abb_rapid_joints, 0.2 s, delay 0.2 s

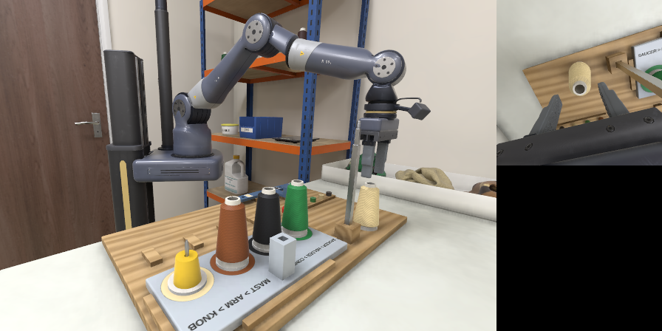R joints 43 62 43 0 75 14, 517 -425 161, 0 1 -100, -84 -55 0, 60. Torso joints 546. Base. Camera 150 -935 284, 13 97 -21, 99 -13 2
MoveAbsJ [43.0,61.7,43.1,0.3,75.3,13.5], vmax, fine, tool0;
g_MoveTo 59.9;
Set_torso [546.2];
Set_base [0.0,0.0,0.0];

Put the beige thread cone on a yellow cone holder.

MoveAbsJ [43.1,64.0,45.3,0.3,70.8,13.5], vmax, fine, tool0;
